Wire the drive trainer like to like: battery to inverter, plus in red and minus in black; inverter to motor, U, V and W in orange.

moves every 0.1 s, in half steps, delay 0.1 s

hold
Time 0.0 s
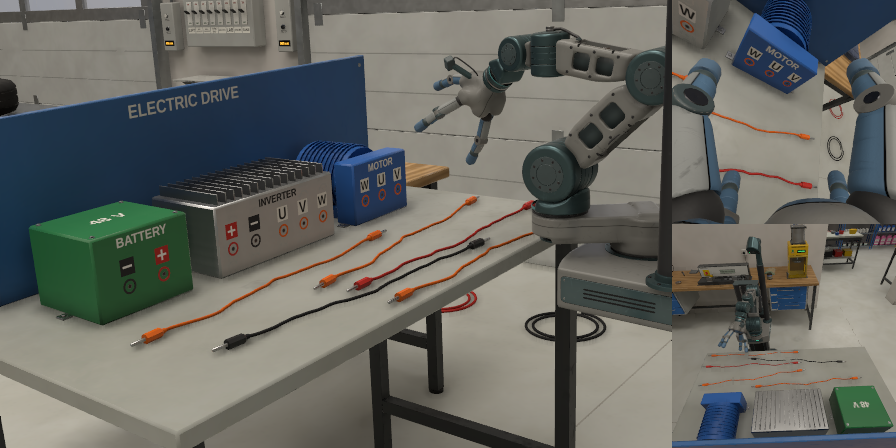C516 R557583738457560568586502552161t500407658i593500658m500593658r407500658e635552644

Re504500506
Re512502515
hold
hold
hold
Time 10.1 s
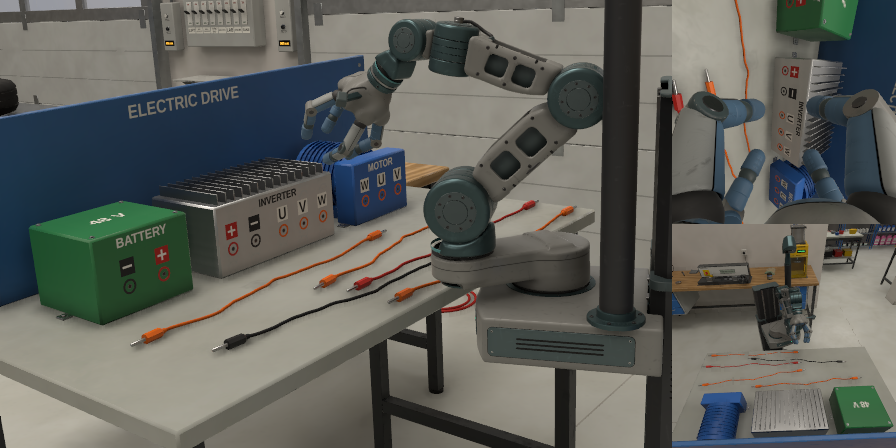C516 R489575657441570539496448585063t500462658i543500658m500543658r457500658e590553605

R506504500517472480500t500504500i494500500m500494500r506500500
R508506496519472481500t500501500
R508506496519472481500t500508497i490500496m500490496r510500496
R509506499517472480500t500501499i498500499m500498499r502500499e497498503
R507506498517472480500t500505498i490500497m500490497r510500497
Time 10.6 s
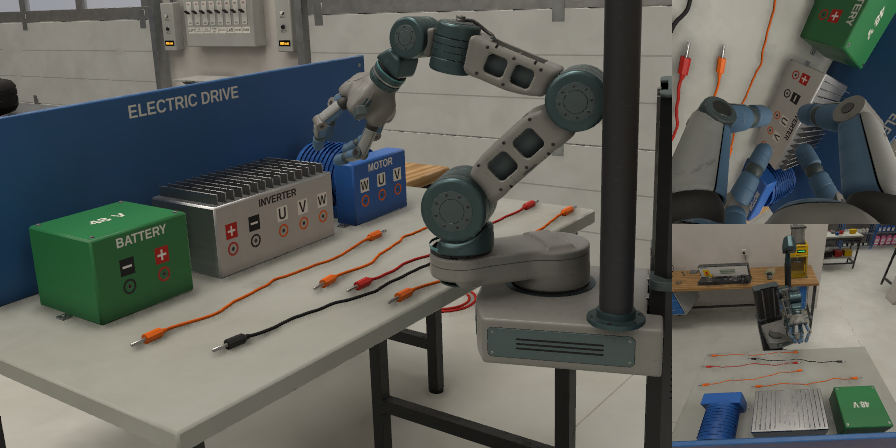C516 R492577657443574537466438571042t500471657i531500657m500531657r469500657e589554604

R507508498517470480500t500497502i502500502m500503502r497500502
R507508498517470480500
R507510498516470482500
R507510498515470482500
R507510498515470482500
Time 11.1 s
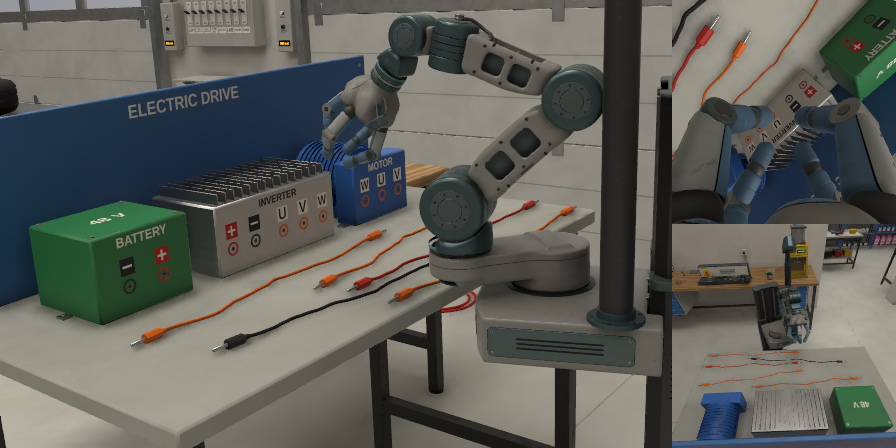C516 R494579656447578534439437548041t500470658i529500657m500530657r470500657e588554603

R506510500516470482500i501500500
R507510498516468484500
R508510496514468484500
R506510500514470484500
R504506499508482488500
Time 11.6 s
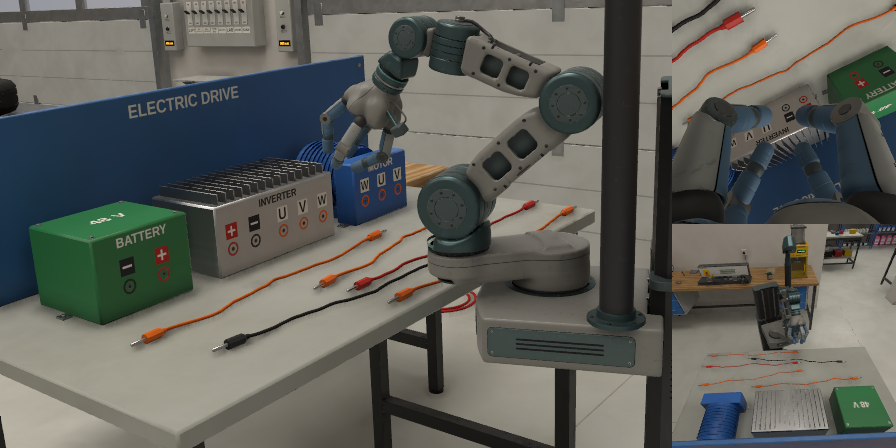C516 R495582655450581530420443519042t500470658i530500658m500530658r470500658e587555604

R503502499503494497500
hold
hold
R503504499504486493500
R504510499511474487500
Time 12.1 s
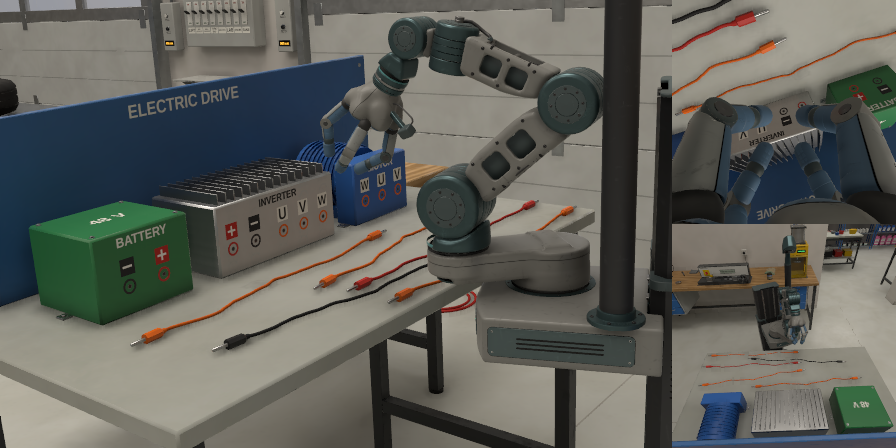C516 R496582655451582530416446510042t500470658i530500658m500530658r470500658e587555603

R506512500514468484500
R507514498514468484500
R507514498514466484500
R507514498513466485500
R507514498513466485500
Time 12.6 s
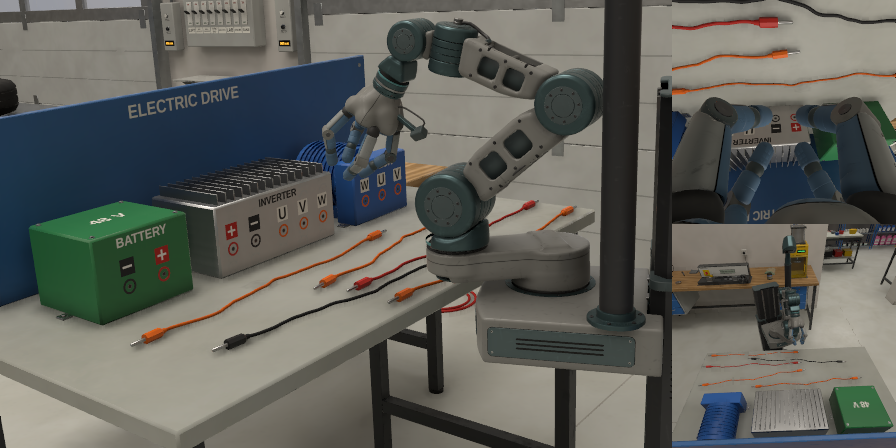C516 R498586655454585527411458481042t500470658i530500658m500530658r470500658e586555603

R507516498513466485500
R504516499511466485500
R505516497511466485500
R507516498511466485500
R507518498513466487500
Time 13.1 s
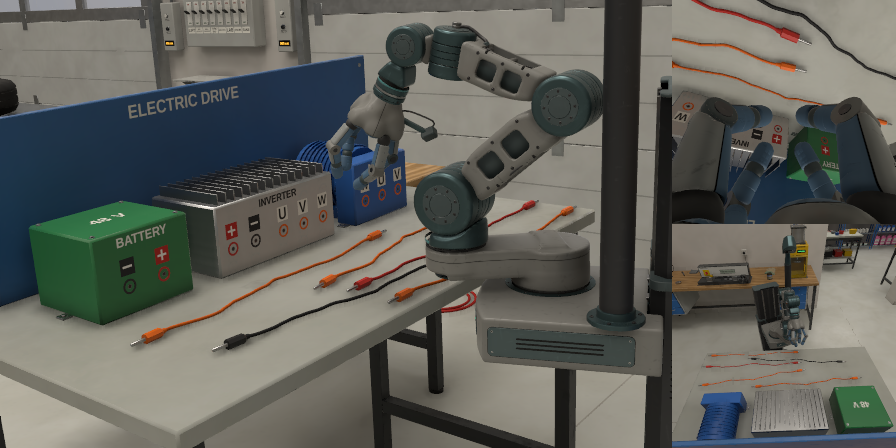C516 R499590654458588523417474450042t500470658i530500658m500530658r470500658e585556604

R506518500511466487500
R506518500511466487500
R505520497511466487500
R505520497510464489500
R505522497510464489500
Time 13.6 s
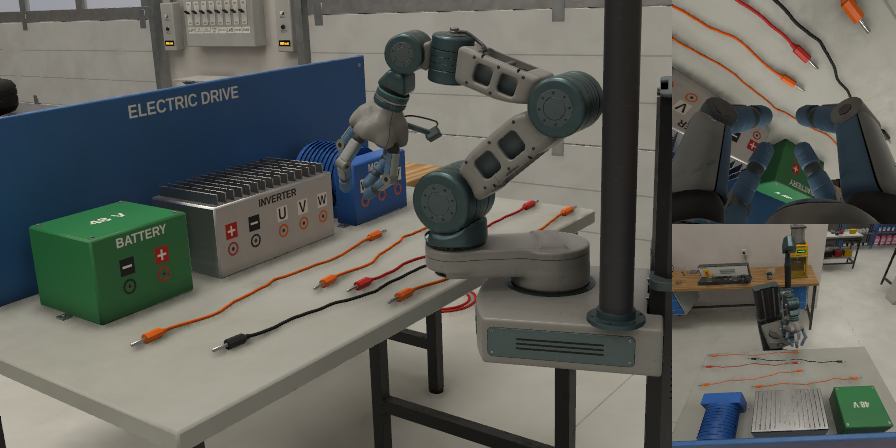C516 R501595654462590520435490425042t500470658i530500658m500530658r470500658e584556603

R506522500510464489500
R505524497508464488500
R507526498508464488500
R506528500508464488500
R505528497510466489500
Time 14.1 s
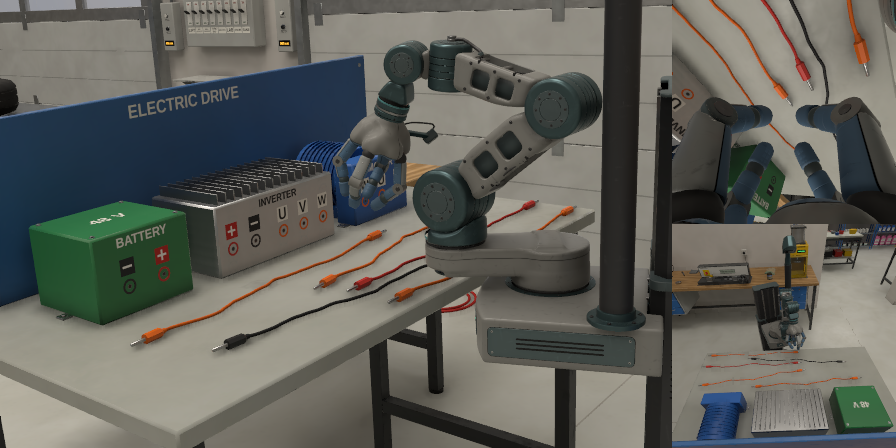C516 R503601653466593516462502407042t500470658i530500658m500530658r470500658e583557604

R504524499507472492500
R504520499504480495500e474502477
R502516501504486495500e428492432
R499516497504486495500e389480410
R497518495503484497500e387464420
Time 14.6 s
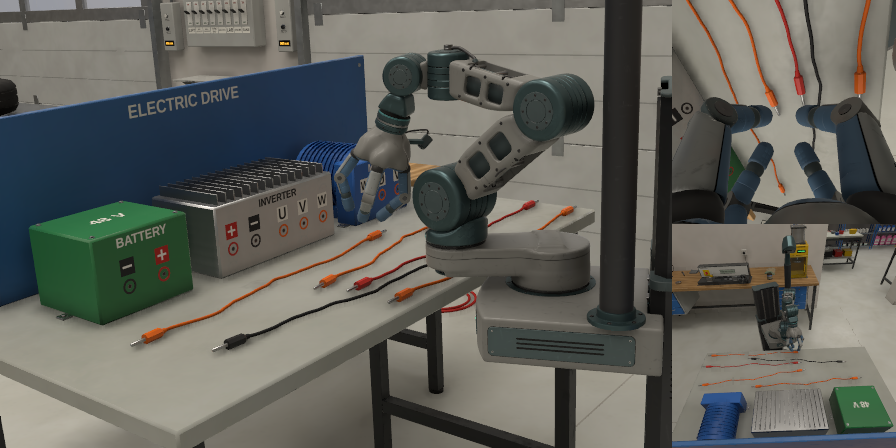C516 R504607653469594514485510402042t500470658i530500658m500530658r470500658e575556595

R504532501504478495500e430434451
R506548500504474493500e473430485
R509552499504478493500e496446505
R505544504503488497500e501464511
R503526503503496499500e502480507
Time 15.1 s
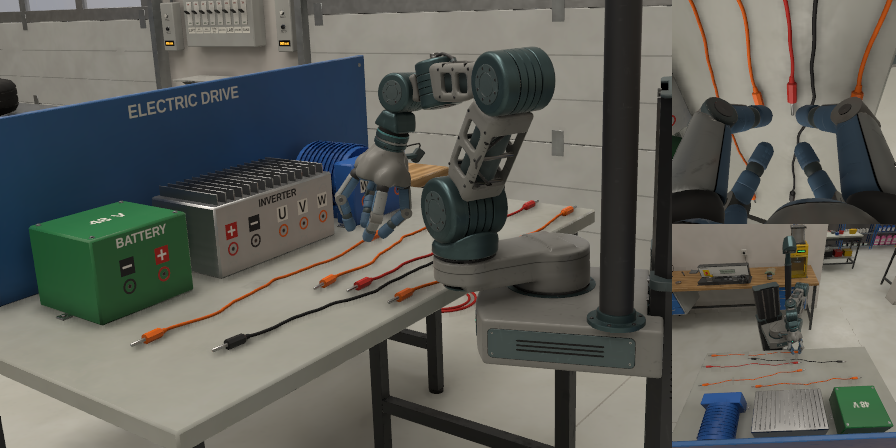C516 R504616652471595511505513401042t500470658i530500658m500530658r470500658e559542585

Re504492499
hold
hold
R499500502501500498500
R499506510497500495500
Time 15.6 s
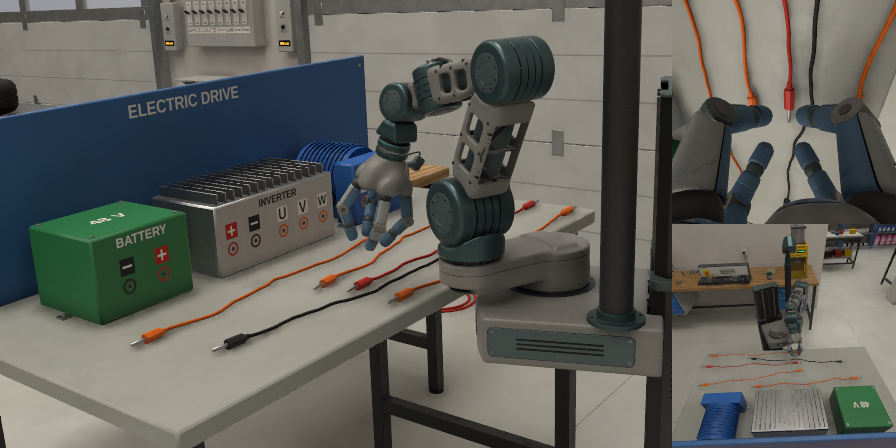C516 R505619652471595512507514401042t500470658i530500658m500530658r470500658e560540586

R496512518496500488500
R494520523492502480500
R492526523488502473500
R492536523487502468500
R491544522489502471500
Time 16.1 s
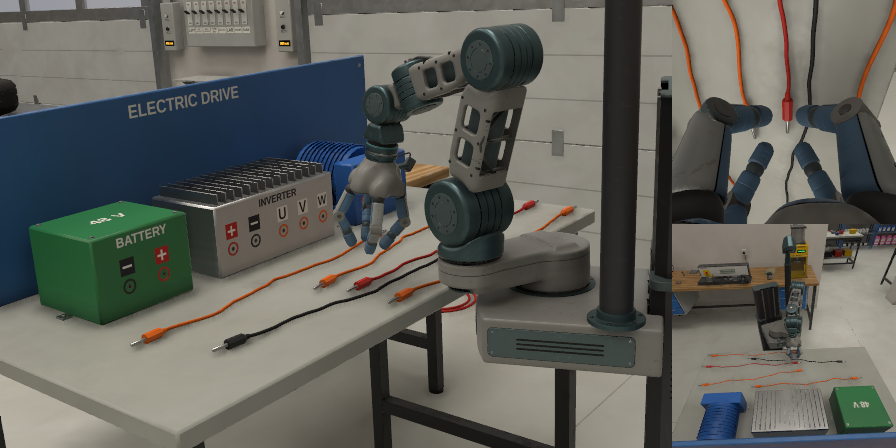C516 R504623656484599506508507401042t500470658i530500658m500530658r470500658e557535599

R495550515492502480500
R497550509497502491500
R501542504
R501530503
R500516500
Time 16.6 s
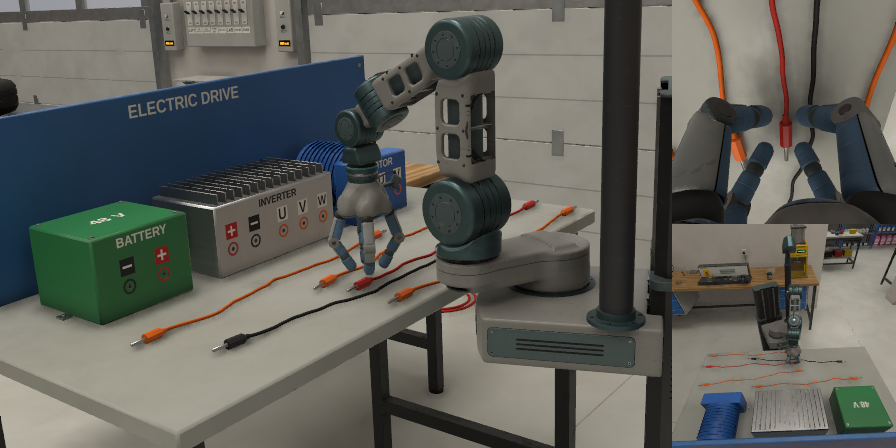C516 R503635660500600500507500400042t500470658i530500658m500530658r469500658e545532615

hold
hold
hold
hold
R502504501500498500500
R504510501498496499500
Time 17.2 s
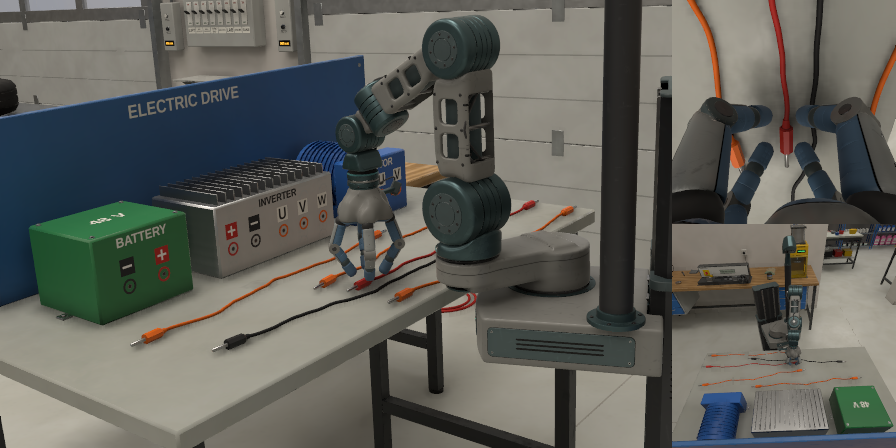C516 R503637660500600501507501400042t500470658i530500658m500530658r470500658e545532616

R503512503
R503512503
R504510501
R504510501
R502510501
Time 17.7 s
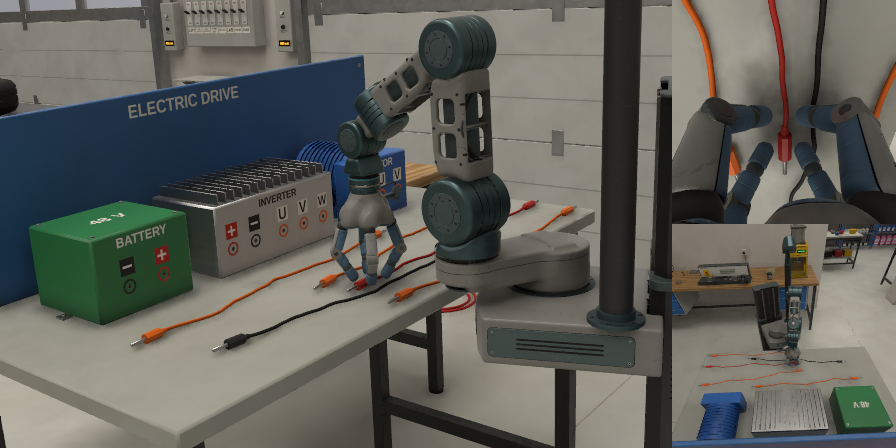C516 R504640660500600500509500400042t500470658i530500658m500530658r470500658e544532617

R500508500
R500506500
R500506500
R500506500
R500500500
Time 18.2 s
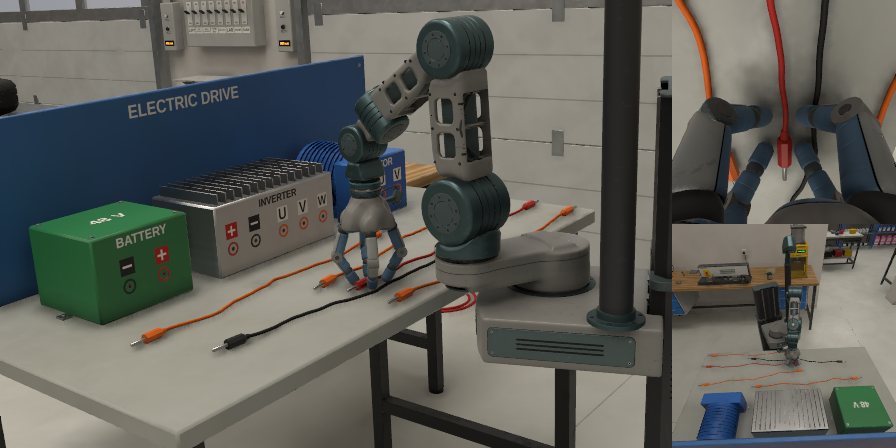C516 R504642660500600500508500400042t500470658i530500658m500530658r470500658e543533618

hold
Rt500499500
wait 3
Rt500506500i494500500m500493500r507500500
R500502500t500512500i488500500m500487500r513500500
Rt500513500i488500500m500487500r513500500
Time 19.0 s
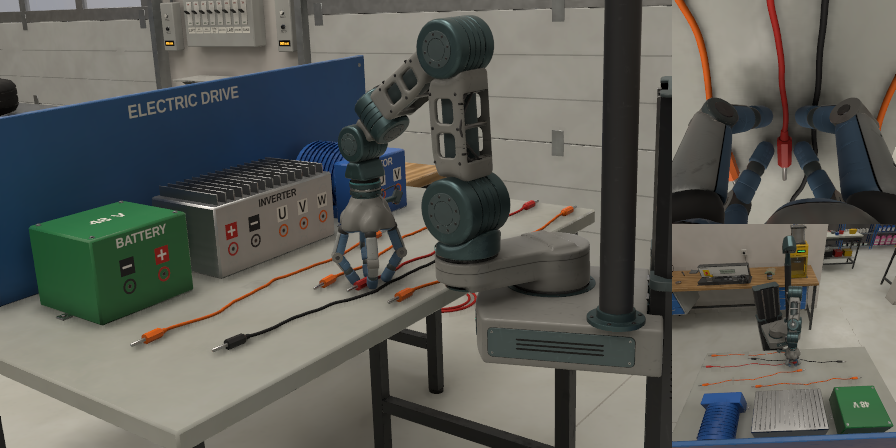C516 R504642660500600500508500400036t500473658i528500658m500527658r473500658e543533618

Rt500507497i490500496m500489496r510500496
Rt500515489i474500483m500472482r528500482
Rt500524481i462500468m500457465r543500465
Rt500527481i461500466m500451458r549500458
Rt500521487i467500472r549500459
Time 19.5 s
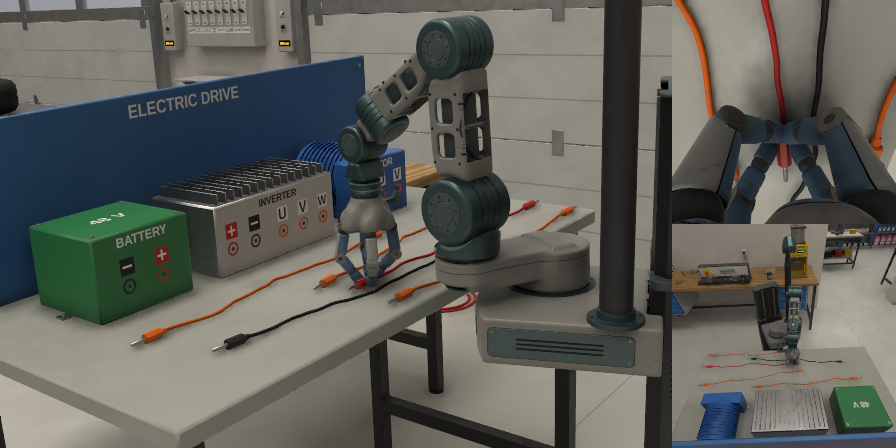C516 R504642660500600500508500400010t500491649i507500650m500519656r479500657e543533618

Rt500519488i470500475m500454463r547500462
Rt500520487i469500473m500454462
Rt500521486i467500471m500453460r549500459
hold
Rt500521485i467500470
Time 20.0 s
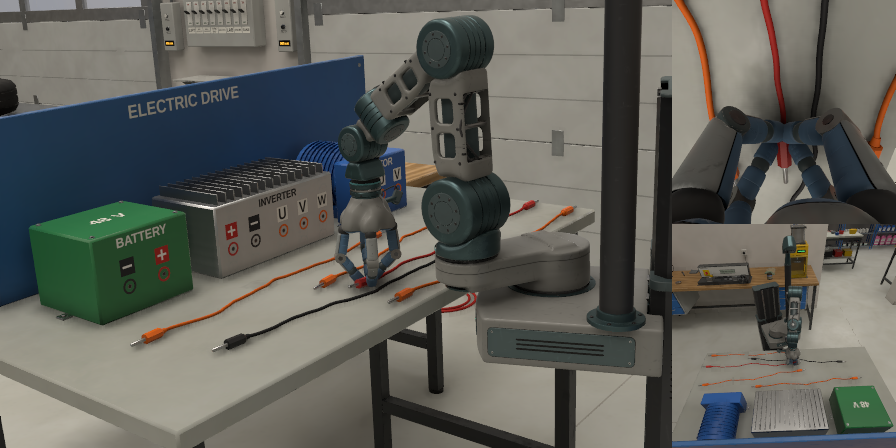C516 R504642660500600500508500400010t500491651i507500651m500519657r479500657e543533618

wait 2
Rt500484506i509500504
Rt500479507i515500505
hold
Rt500488503i516500506
Rt500494501i515500504
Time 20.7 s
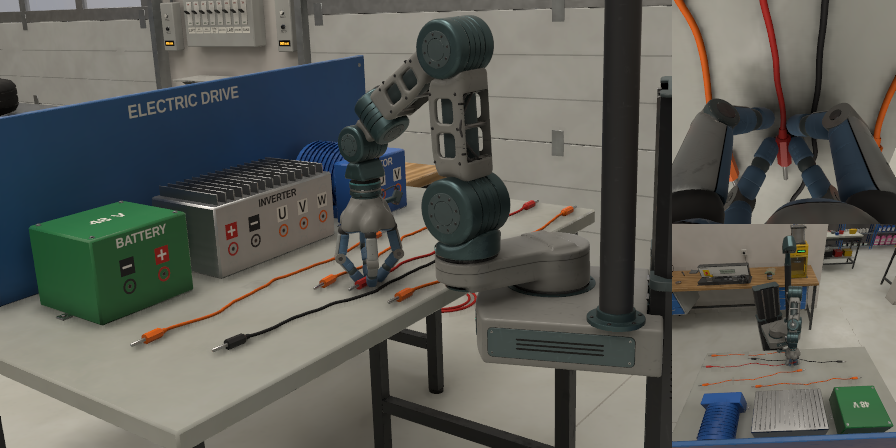C516 R504642660500600500508500400028t500472657i519500655m500519657r480500657e543533618

Rt500493501
Rt500493501i506500501
Rt500502500i503500500
Rt500506499i503500499
Rt500509499i503500499
Rt500507499i501500500
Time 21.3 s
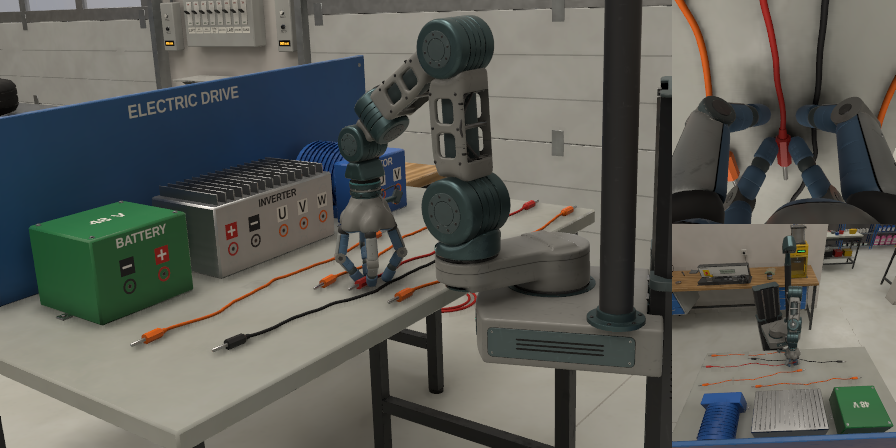C516 R504642660500600500508500400031t500469658i531500658m500519657r480500657e543533618

Ri499500500
Rt500498500
R500490500
R498470499
R489444494503500505500t500496501
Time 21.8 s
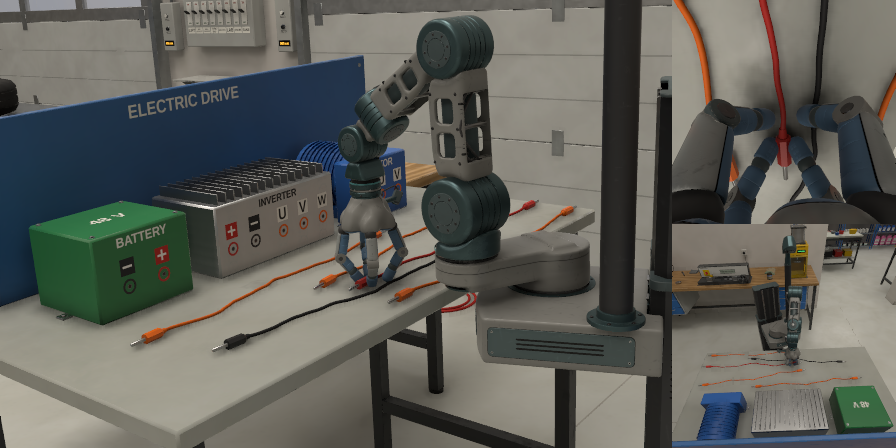C516 R504642660500600500508500400027t500473657i531500657m500519657r480500657e543533618

R475426485504504514500
R467426479506510521500
R464440475504518527500
R460456474499524527500
R458468473498528525500
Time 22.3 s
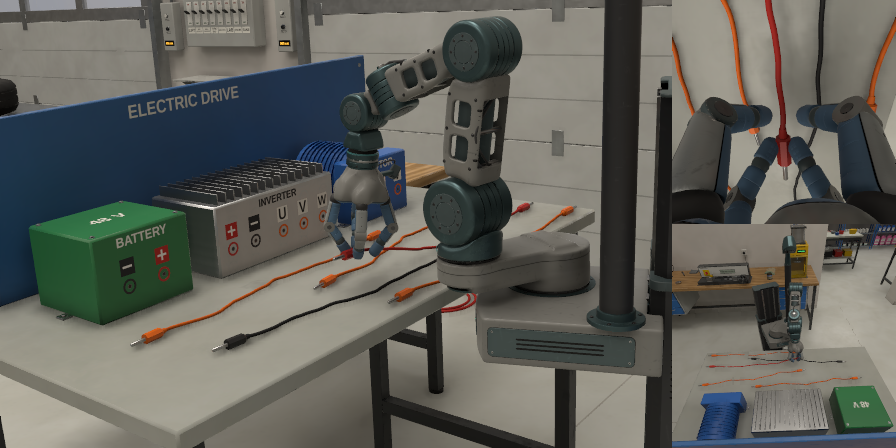C516 R498625656487599504501504400031t500470658i531500657m500519657r480500657e553533606

R456476475495532522500
R454480474492534516500
R453482476490536511500
R453486476487536508500
R453490476485536506500
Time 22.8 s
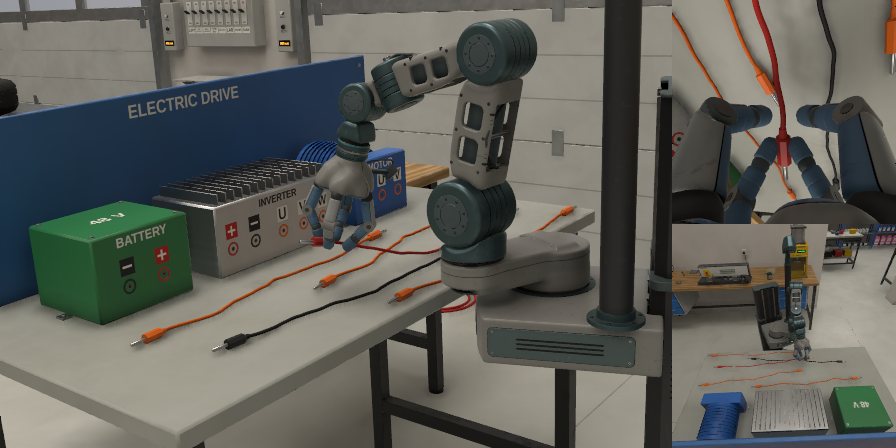C516 R486619650472596506472497404031t500470658i531500657m500519657r480500657e557534602

R453494478485536506500
R453496478486536504500
R453496478484534503500
R453498478484536503500
R452500480486536504500
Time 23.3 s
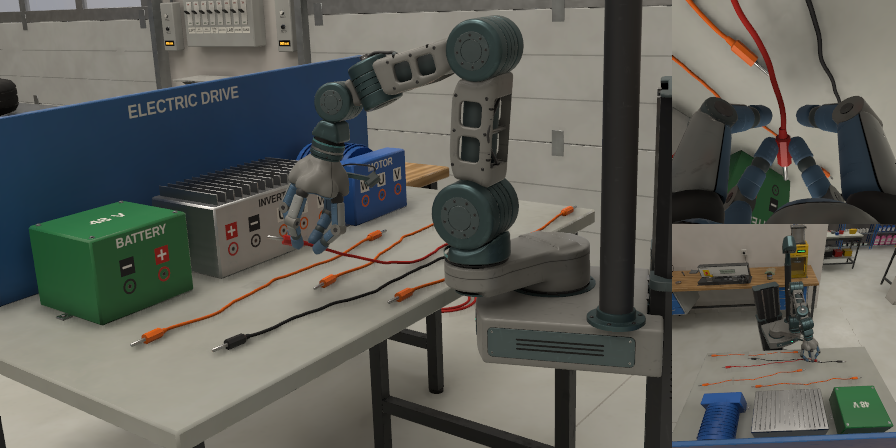C516 R474617643470595503444484419031t500470658i531500657m500519657r480500657e552533607

R453502478486536504500
R454504480486536504500
R451506482484536503500
R450506479484536503500
R449508481484534503500
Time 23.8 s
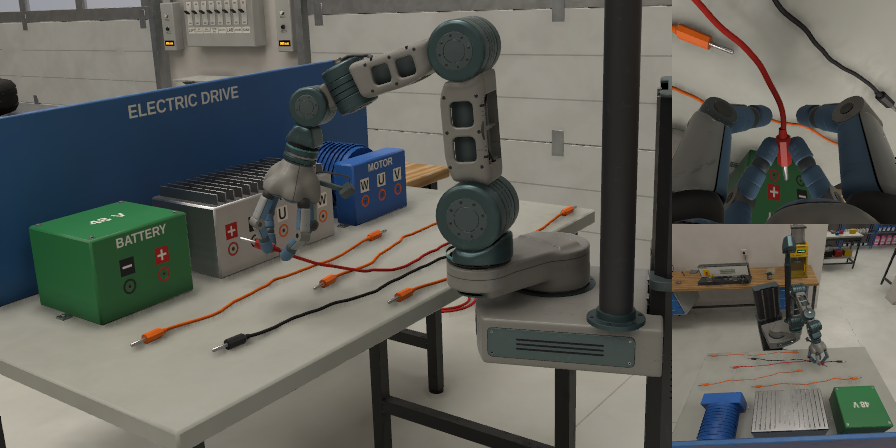C516 R461618638468595501421474444031t500470658i531500657m500519657r480500657e544533610

R449510481483534501500
R448512485478532495500
R448514487475530492500
R448516491474526489500
R448518493475524487500
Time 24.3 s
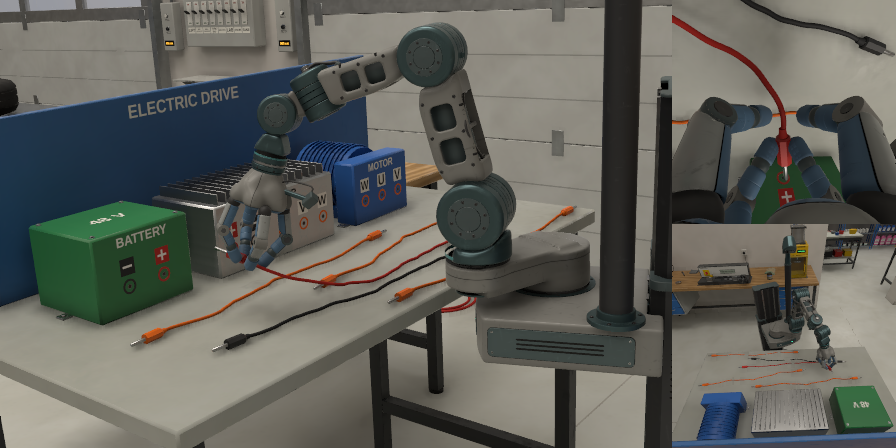C516 R448621633471595494408470474031t500470658i531500657m500519657r480500657e532535616

R442526496475522487500
R433534499474518489500
R437536506482510492500
R451534513491504497500
R472524509
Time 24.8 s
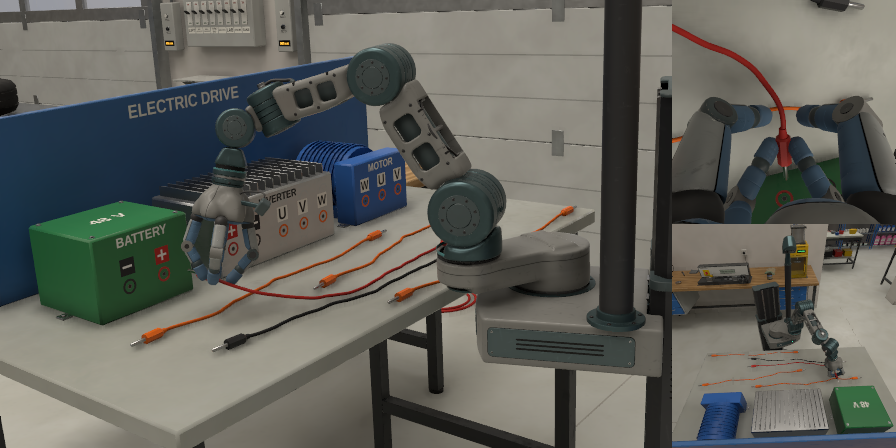C516 R433628632480596479402478496031t500470658i531500657m500519657r480500657e511544629

hold
hold
hold
hold
R488500517e489514507
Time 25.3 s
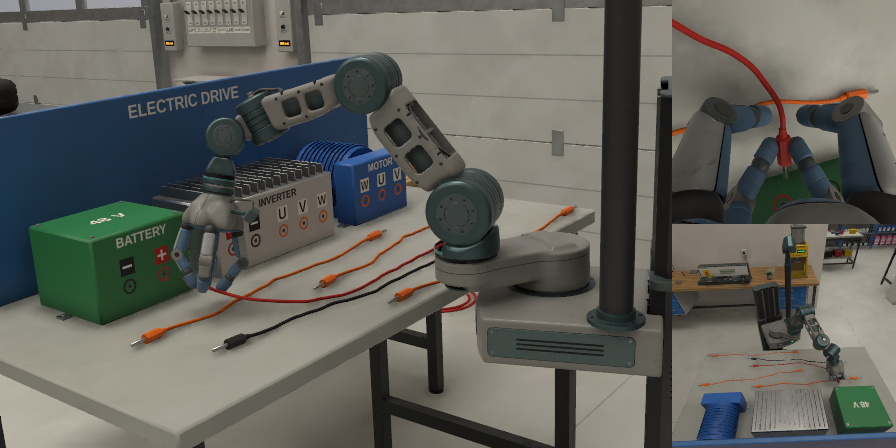C516 R429631633479595477403478497031t500470658i531500657m500519657r480500657e508546631

R475500530
R470500532
R474500527500502500500
R479500518
R482500515
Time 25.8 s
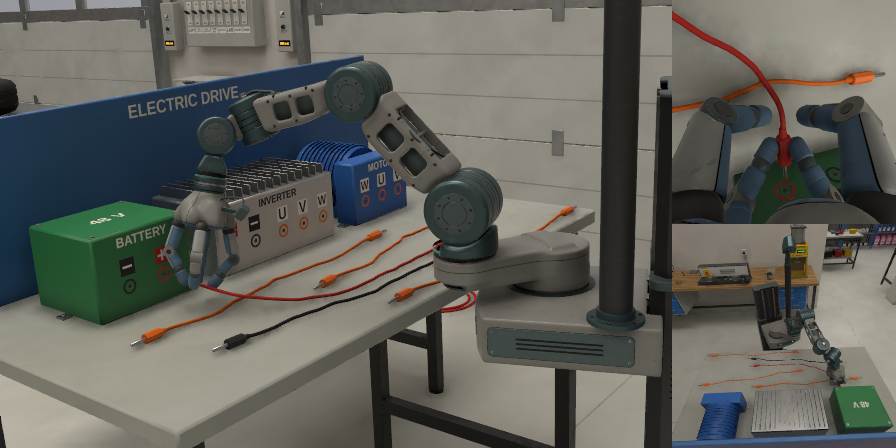C516 R424631638479595477402478497031t500470658i531500657m500519657r480500657e503550636

R485500514
R487500515499500502500
R491500508
hold
hold
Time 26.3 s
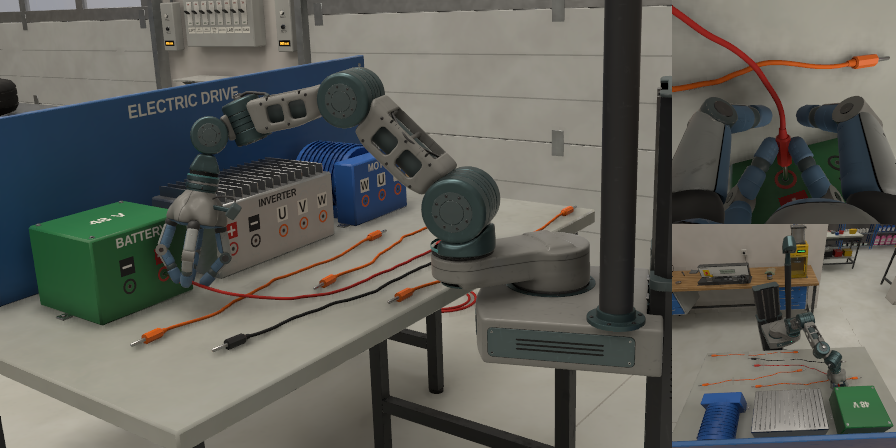C516 R420631642479595477403477497031t500470658i531500657m500519657r480500657e500553639

hold
R498500499508504509500
R496502499515508518500
R499502497522510522500
R497502501523510525500
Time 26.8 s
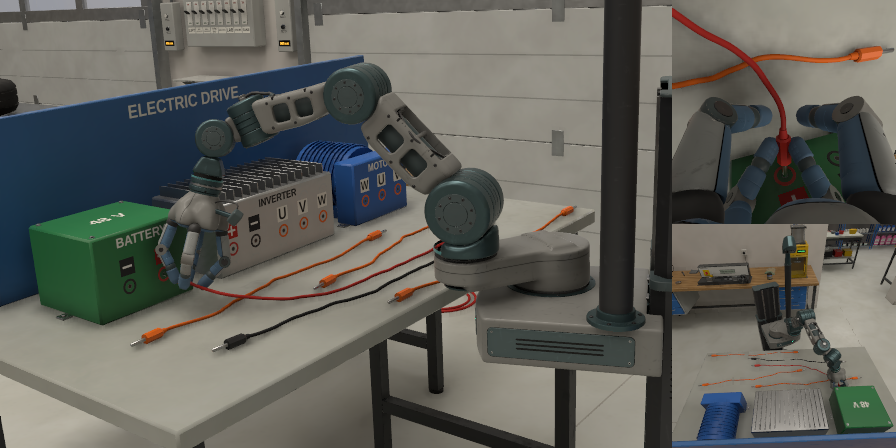C516 R420632642471594484405470499031t500470658i531500657m500519657r480500657e503551635

R495500503525512525500
R492498504523512525500
R491498508521508520500
R488496511514506515500
R482494517509504509500
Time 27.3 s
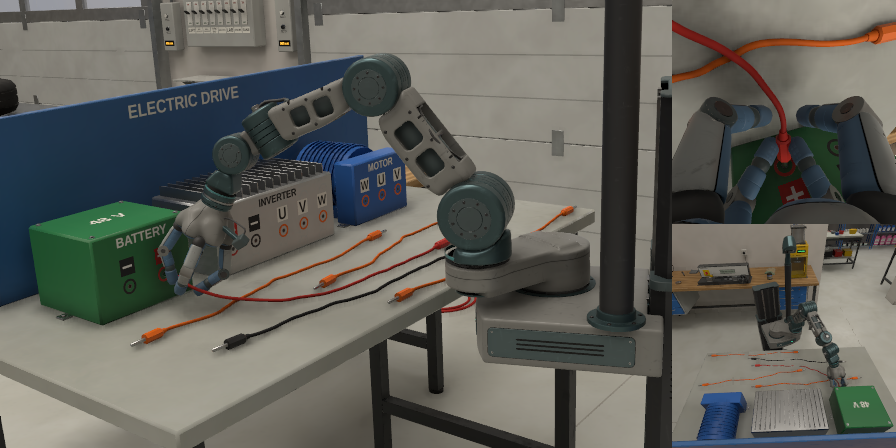C516 R418633642454589503411454500031t500470658i531500657m500519657r480500657e511546622

R476494522
R472492527
R468492532
R468492532
R468492532
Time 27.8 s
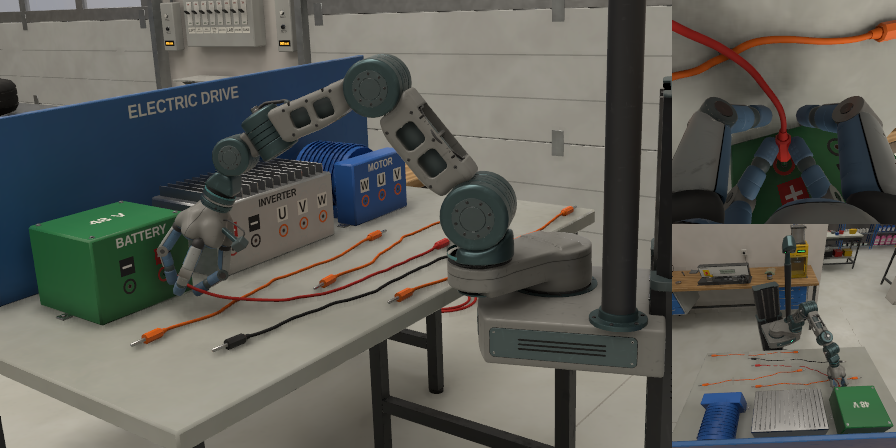C516 R418633643454589504411454500030t500470658i531500657m500518656r480500657e510547621

hold
hold
R467494535
R466494537
hold
R477504524
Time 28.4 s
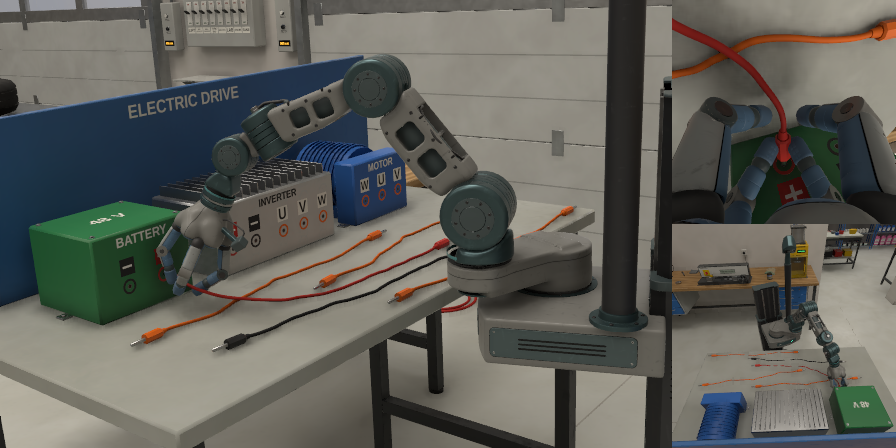C516 R416632645452587506412452500030t500469658i531500657m500518656r480500657e510547622

R492502510
hold
R494504506
R497504503
R503502499
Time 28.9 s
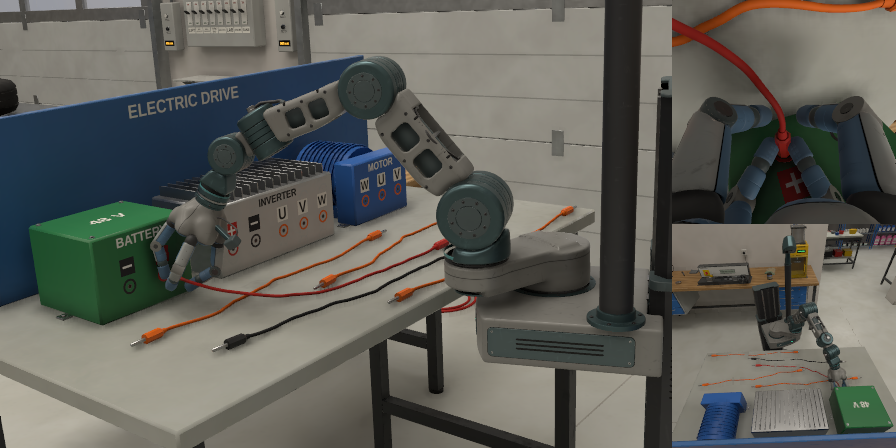C516 R413632647451587506413451500030t500469658i531500657m500518656r479500657e509547623

R505502497
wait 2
Rm500462473r540500472
Rm500486493r515500493
Rt500499500i501500500m500501500r499500500
Rt500497500i503500500m500502500r498500500
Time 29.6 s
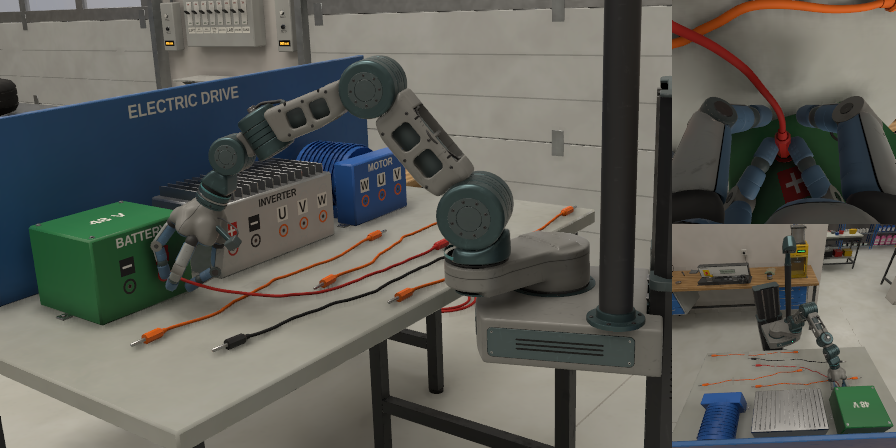C516 R414632647451587506413450500031t500469658i531500657m500519657r478500658e509547623

R502502501t500499500i499500500m500501499r499500499
Ri497500500
Rt500501500i497500500
R500498500
R502492501
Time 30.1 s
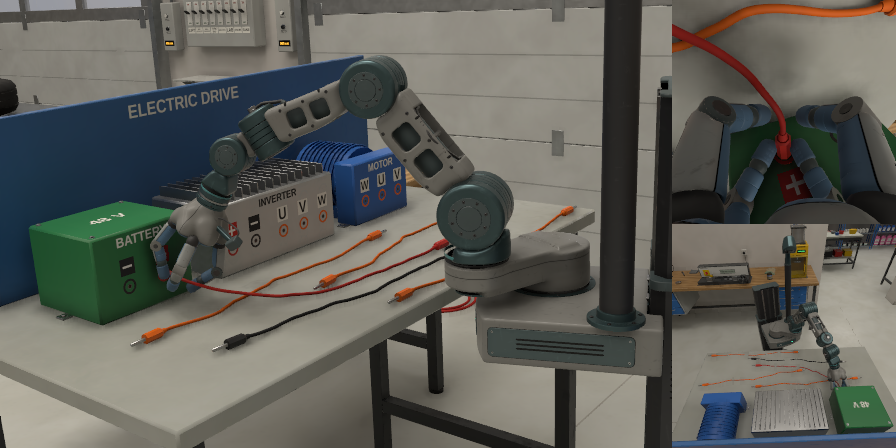C516 R414632646451587506413451500036t500468658i530500657m500522657r475500658e509547623

R511478499m500498499
R524464497r502500499
R549452504499502497500m500504500r496500500
R573448514496504492500t500501500m500508501r494500500
R589454525494508487500i501500500m500508501
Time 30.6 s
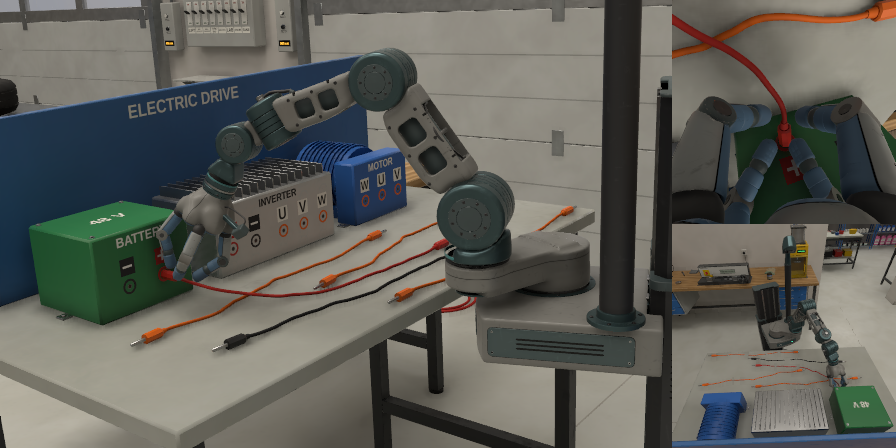C516 R419626646451587506413451500035t500468658i530500657m500522656r475500657e515543621

R597462532492514485500m500505501
R599470537491520484500
R601476540490524486500
R600482542491526491500m500501500
R601484544492528493500
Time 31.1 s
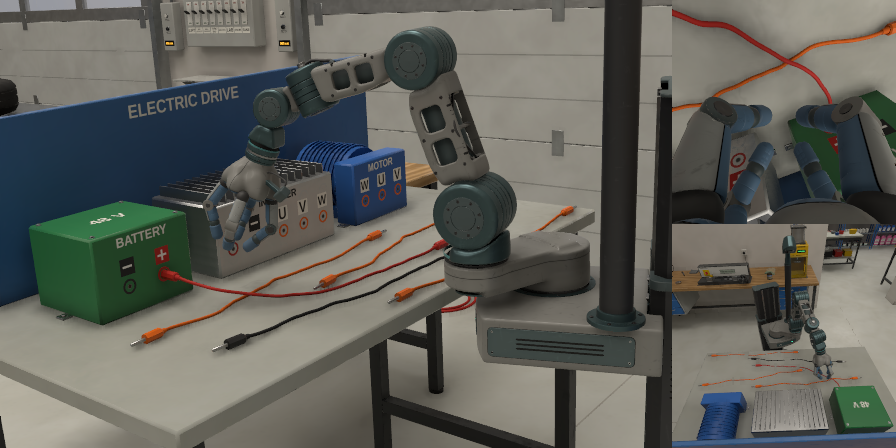C516 R444616654462592506409461515041t500469658i530500657m500529657r470500657e530536620

R603486545493528496500
R603490545493530496500
R601492544493532496500
R601494546494534498500
R602496549494534498500
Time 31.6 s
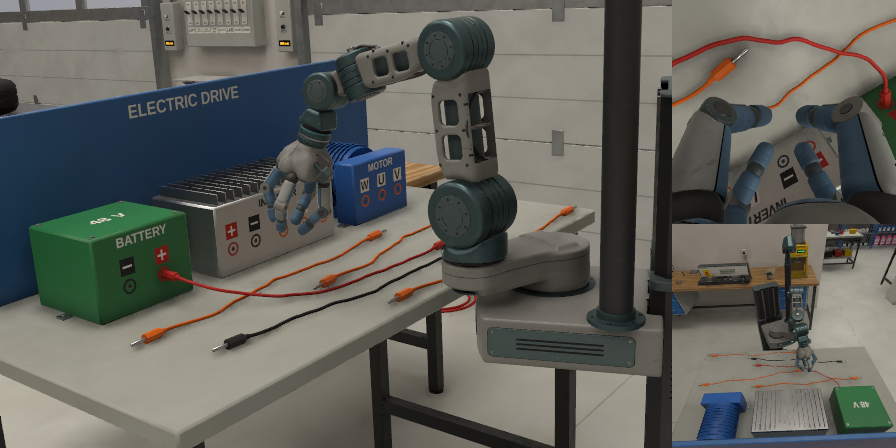C516 R470613666467594509415466541042t500469658i530500657m500530657r470500657e544533615

R602496549494534498500
R600496548494534498500
R601498546497536497500
R601500546497536497500
R600502548496536499500
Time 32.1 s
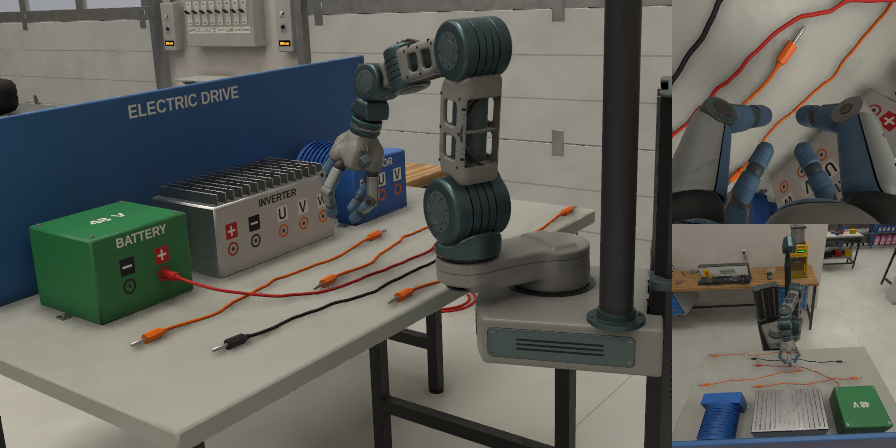C516 R496612678470594515431468566042t500469658i530500657m500530657r470500657e548533608

R599502550496536499500e486498504
R600504548496536499500
R601504546498536499500
R599506550498538499500
R597508549498538499500
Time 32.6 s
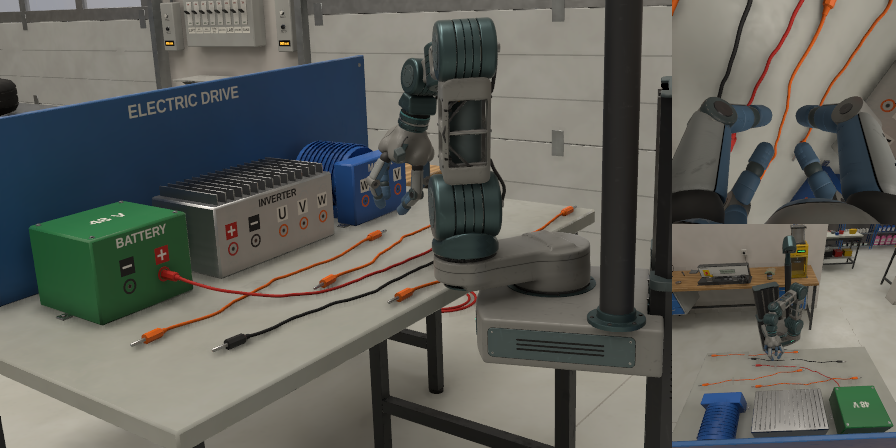C516 R522613691476595521456470585042t500469658i530500657m500530657r470500657e544533609

R596508547498538499500
R594510548497536501500
R586514546497534501500
R566516535499526502500
R544516521499518502500
